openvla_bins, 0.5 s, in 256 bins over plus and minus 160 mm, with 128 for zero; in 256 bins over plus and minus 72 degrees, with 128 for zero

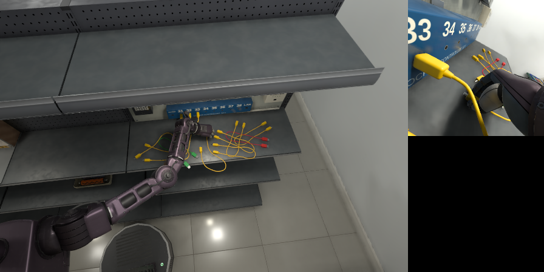R 15 -22 1095, 7 26 96, 100 -7 -5, 12, tips 13 28 105, 17 53 105, 3 51 106, -11 50 102, -23 50 92. Base. Camera 2001, -1 -50 -87

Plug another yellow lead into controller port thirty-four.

128 128 128 128 128 128 0 129 140 123 128 123 126 128 126 127 128 128 128 128 128 128 128 128 128
